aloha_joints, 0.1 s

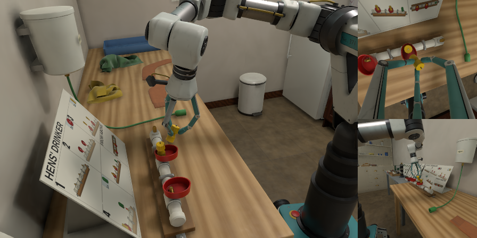R joints 111 16 -101 86 -90 91 12, 581 2 147, 19 -19 -96, -56 -82 6, 21, tips 0 -15 197, 17 8 199, -16 8 198. Torso joints 272. Base. Camera 573 650 587, -1 -85 -53, -100 5 -6
[1.934, 0.282, -1.758, 1.499, -1.567, 1.591, 0.210, 0.12, 0.000, -0.015, 0.197, 0.017, 0.008, 0.199, -0.016, 0.008, 0.198, 0.272, 0.000, 0.000, 0.000]

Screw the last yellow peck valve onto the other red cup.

[1.949, 0.261, -1.739, 1.544, -1.614, 1.522, -0.239, 0.04, 0.000, -0.006, 0.195, -0.001, 0.000, 0.192, 0.003, 0.002, 0.191, 0.272, 0.000, 0.000, 0.000]
